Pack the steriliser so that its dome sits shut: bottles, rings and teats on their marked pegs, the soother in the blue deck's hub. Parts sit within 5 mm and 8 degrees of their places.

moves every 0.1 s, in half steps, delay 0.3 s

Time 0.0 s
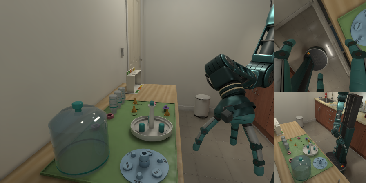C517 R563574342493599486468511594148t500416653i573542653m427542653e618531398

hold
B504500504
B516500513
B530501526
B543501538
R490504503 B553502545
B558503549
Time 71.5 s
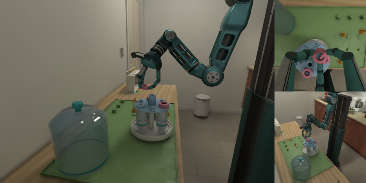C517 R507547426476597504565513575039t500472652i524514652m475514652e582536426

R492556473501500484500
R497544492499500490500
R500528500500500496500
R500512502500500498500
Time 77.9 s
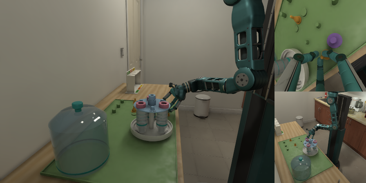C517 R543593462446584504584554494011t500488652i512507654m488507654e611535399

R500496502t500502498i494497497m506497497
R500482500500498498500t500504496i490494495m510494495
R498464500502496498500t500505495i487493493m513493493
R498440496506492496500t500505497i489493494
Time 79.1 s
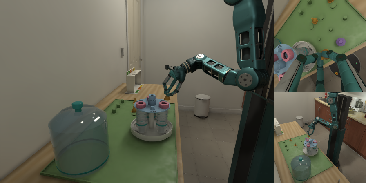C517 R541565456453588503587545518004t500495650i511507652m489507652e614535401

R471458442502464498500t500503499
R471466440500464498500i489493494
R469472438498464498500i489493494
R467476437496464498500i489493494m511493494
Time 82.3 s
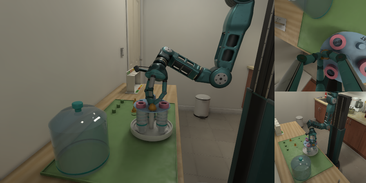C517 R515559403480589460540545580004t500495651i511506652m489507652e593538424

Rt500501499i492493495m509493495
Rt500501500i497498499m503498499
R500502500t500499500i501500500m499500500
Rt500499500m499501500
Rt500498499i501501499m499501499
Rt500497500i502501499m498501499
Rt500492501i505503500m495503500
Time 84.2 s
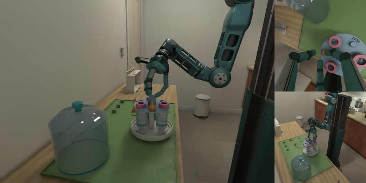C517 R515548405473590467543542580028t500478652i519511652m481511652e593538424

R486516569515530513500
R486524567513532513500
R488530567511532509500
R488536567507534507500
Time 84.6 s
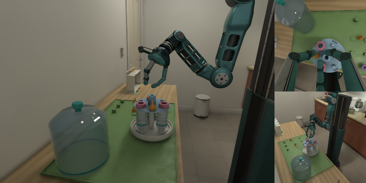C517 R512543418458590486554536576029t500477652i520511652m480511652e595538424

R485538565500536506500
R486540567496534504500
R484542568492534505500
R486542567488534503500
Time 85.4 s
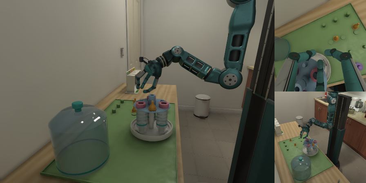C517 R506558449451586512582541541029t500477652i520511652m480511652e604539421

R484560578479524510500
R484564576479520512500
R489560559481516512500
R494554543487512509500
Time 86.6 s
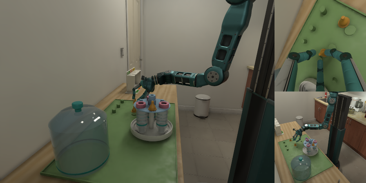C517 R500585480442581504581558495029t500477652i520511652m480511652e594538431

R472520480t500502500i498499500m502499500
R472528482t500505500i496498500m504498500
R481534488
R490528495t500505500i496498500m504498500
R498516498t500505500i496498500m504498500
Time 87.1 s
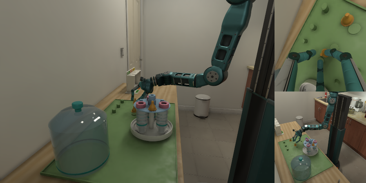C517 R496588477442581504581558495027t500478652i519511652m481511652e592537432

Rt500505500i496498500m504498500
Rt500505500i496498500m504498500
R500500500t500505500i496498500m504498500
Rt500505500i501500500m501500500
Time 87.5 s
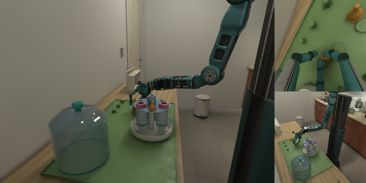C517 R494593476442582504581558495017t500484652i515509652m485509652e590537432

Rt500505500i501500500
Rt500505500m500500499
Rt500501499i496498498m504498498
R500498500t500503497i492495496m508495496
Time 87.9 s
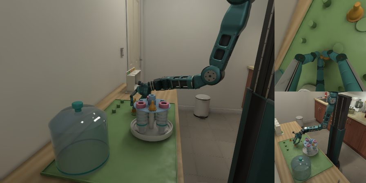C517 R494593476442581504581558495009t500490652i513507653m487507653e590537432

R500484500t500505496i488493494m512493494
R500464496502496498500t500506496
R502442480507486493500t500505497
R505428463511478491500
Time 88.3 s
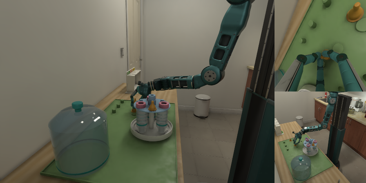C517 R494593476442582504581558495006t500494651i512507652m489507652e591537432

R510430453513472489500
R512440447515470489500t500504498
R510448449513468491500
R510456453511466493500
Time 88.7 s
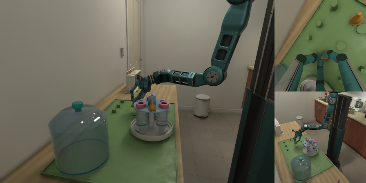C517 R495582472445584503584555505005t500495650i512507652m489506652e592538430

R508460455509464493500i489493494m511493494
R506462455507464493500i489493494m511493494
R506464457504464496500i489493494m511493494
R508466457502462496500i489493494m511493494
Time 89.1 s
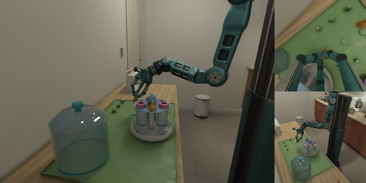C517 R497570461451587500583547531005t500495651i512507652m489506652e593538429

R508466455500464496500i489493494m511493494
R508464455498464496500i489493494m511493494
R508466453494464495500i489493494m511493494
R508466451490464495500i489493494m511493494
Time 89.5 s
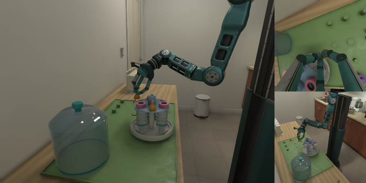C517 R499562451456589491573542554005t500495651i512507652m489506652e590537431

R510468447486466495500i489493494m511493494
R511472445483468493500i489493494m511493494
R510484447483474493500i489493494m511493494
R508498453484478495500i489492494m511493494
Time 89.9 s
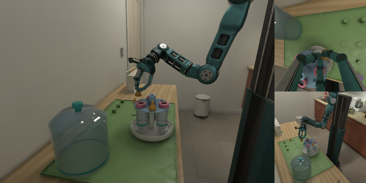C517 R501555440463590476557542571005t500495651i512507652m489506652e584536434

R506506471488486497500i489492494m511493494
R503512490494492499500i489492494m511492494
R500510498496496500500t500503499i489492494m511492494
Ri489492494m511492494
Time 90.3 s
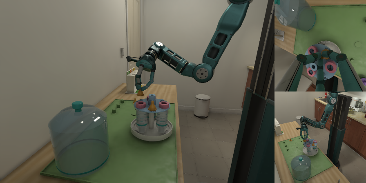C517 R504551428473587459544549576005t500495651i512507652m489506652e580534435

R500500500i489492493m511492493
Rt500504498i489492493m511492493
Ri489492493m511492493
Ri490492493m511492493
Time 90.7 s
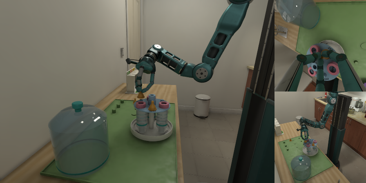C517 R504553426475586455541551575005t500494651i512507652m489506652e579534435

Ri490492493m511492493
Rt500503498i490492494m510492493
R500502500i490492494m510492493
R502510502498500502500i490492494m510492493
R502518502496500502500i490491494m510492494
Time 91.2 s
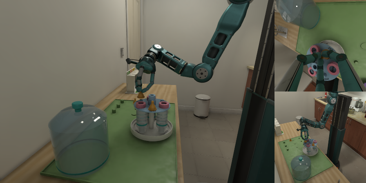C517 R504553426475586455541551575005t500495651i512507652m489506652e580534435

R502524502496500502500i490491494m510492494
R502524500i490491494m510492494
R500518500i490491494m510491494
R500510500i490491494m510491494
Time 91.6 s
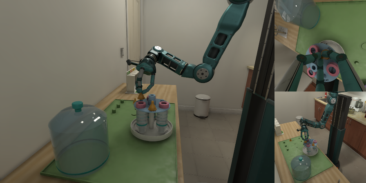C517 R504555426475585454541553575005t500494651i512507652m489506652e581535435

R500504500i490491494m510491494
Ri490491494m510491494
Ri490491494m510491494
Ri490491494m510491494
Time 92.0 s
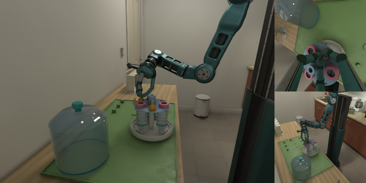C517 R504559427474584453540554574005t500494651i512507652m489506652e582535434

Rt500502499i492493495m508493495
Rt500501500i497498499m503498499
R500502500t500499500i501500500m499500500
Rt500499500i501501500m499501500
Rt500498500i501501500m498501500
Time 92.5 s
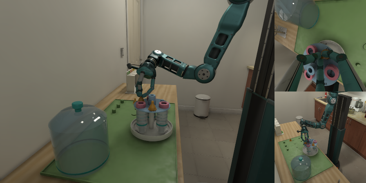C517 R504559427474584453540554574005t500494651i512507652m489506652e582535434

Rt500497500i502501500m498501500
Rt500492500i505503499m495503499
Rt500489501i506504500m494504500
Rt500490501i504502500m496502500
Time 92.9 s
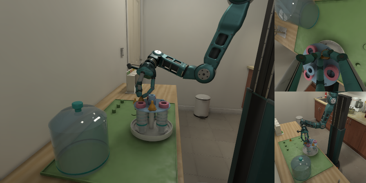C517 R504559427474584453540554574009t500492651i514508653m487507653e582535434

Ri501500501
R500498500
R500484500502502500500
R500470502504504502500t500497500i501501500m498501500
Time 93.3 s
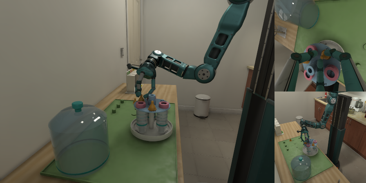C517 R504559427474584453540554574025t500481652i519511652m482510652e582535434

R499468516510508503500
R500476530519516506500
R500490544525520508500
R500504550527522508500
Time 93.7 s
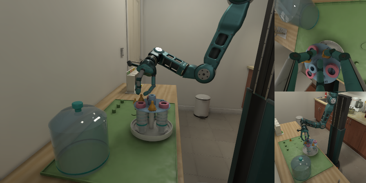C517 R504555427472585456541552575027t500479652i519511653m481511652e582535434

R500512552525524508500
R498514552525526508500
R498516550523526508500
R500518550521528508500
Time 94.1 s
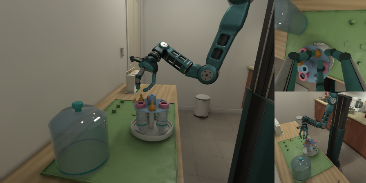C517 R504554438463590477551541576029t500477652i520511653m480511652e585536433

R500522552519530508500
R498522552515530509500
R498522552511532509500
R499524554507534507500
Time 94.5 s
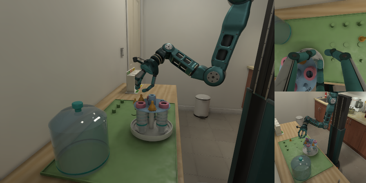C517 R504558451454589503565532569029t500477652i520511653m480511652e593538428

R499526556501534508500
R499526556497534508500
R497526556493534507500
R497524556491534507500
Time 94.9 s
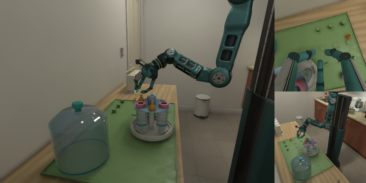C517 R503563464452586519579533552029t500477652i520511653m480511652e597538426

R497524556489534507500
R499526558487532507500
R499526560485530507500
R499528562483528507500
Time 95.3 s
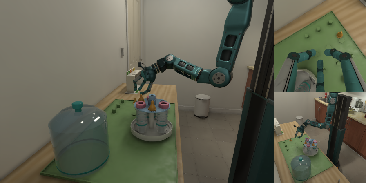C517 R503568475453585524587539531029t500477652i520511653m480511652e597538426

R498530566481528510500
R498532570481528512500
R496532577481526514500
R497534581481524514500
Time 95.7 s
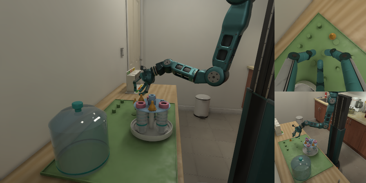C517 R503574488453585524588547506029t500477652i520511653m480511652e594538430

R500532574483520513500
R501528562487514513500
R499518542493508509500
R500508522496506504500
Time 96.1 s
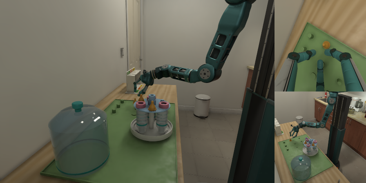C517 R502582505449584520582554482029t500477652i520511653m480511652e589536438

R501504508
R500502500500500502500
hold
hold
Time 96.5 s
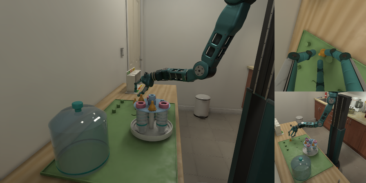C517 R502585513445582519577558473029t500477652i520511653m480511652e585533446

hold
R488504495
R475510490
R469520489
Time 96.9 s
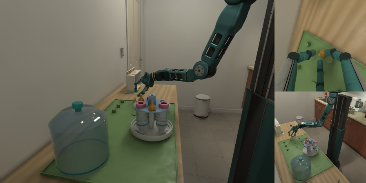C517 R502585513445581519577559474029t500477652i520511653m480511652e585533446

R469528489t500502500i497498499m502499500
R479528494t500504500i495497499m504498500
R494522499t500504500i495497500
R500514500t500504500i496498500m504498500
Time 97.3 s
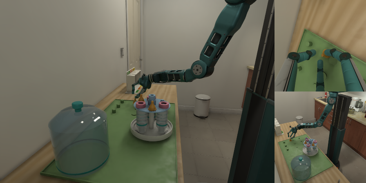C517 R496589511445581519577558474028t500478652i519511653m481511652e582532447

R502510500t500504500i496498500m504498500
Rt500504500i496498500m504498500
R500502500t500504500i496498500m504498500
Rt500504500i496498500m504497500
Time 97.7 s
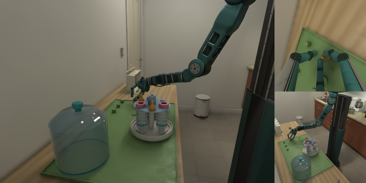C517 R495593511445581519577559474019t500482652i515508652m484509652e580531449

Rt500504500i500500499m500500499
Rt500504500i500500499m500500499
Rt500504500
Rt500504500
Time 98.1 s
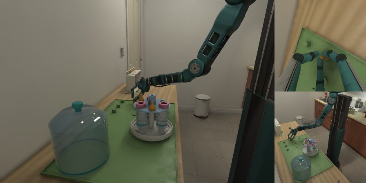C517 R495593511445581519577559474011t500487652i512507653m487507653e580531449

Rt500504500
Rt500501500
Rt500502499i495497498m505497498
Rt500504496i491495495m509495495
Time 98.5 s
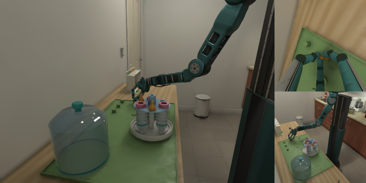C517 R495593511445581519577559474009t500492652i513507652m486508652e580531449

Rt500506496i489494494m511494494
R500492500
R500476500502500498500
R501458492504498496500
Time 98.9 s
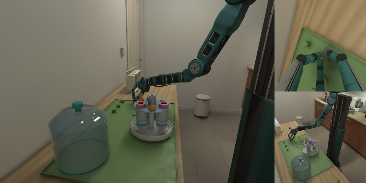C517 R495593511445581519577559474005t500495651i511507652m488507652e580531449

R506436477509492493500t500504498
R515422461513488489500
R523424440515486487500
R530432423519484486500
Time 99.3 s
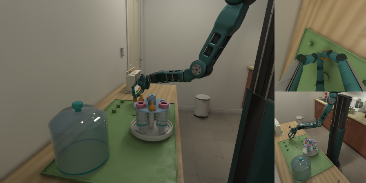C517 R495587510446582520578557476005t500495650i511506652m488507651e582532447

R533442415521482486500
R535450413519478486500
R537456411517472487500
R535462411515468489500
